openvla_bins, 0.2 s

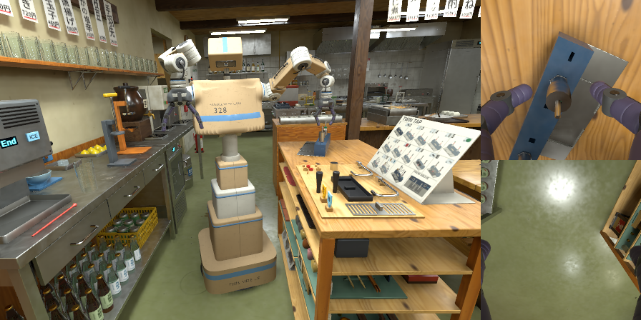R -229 -132 971, 4 95 30, 97 -11 23, 126, tips 0 -74 146, 0 74 147. L 498 -218 1443, 4 95 30, -100 5 -1, 53, tips 0 35 146, 0 -35 146. Base. Camera 1296, -4 -95 -30

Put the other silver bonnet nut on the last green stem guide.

128 128 127 128 128 128 255 128 128 128 128 128 128 125 148 98 127 98 119 108 128 128 128 128 128 128 128 128 128
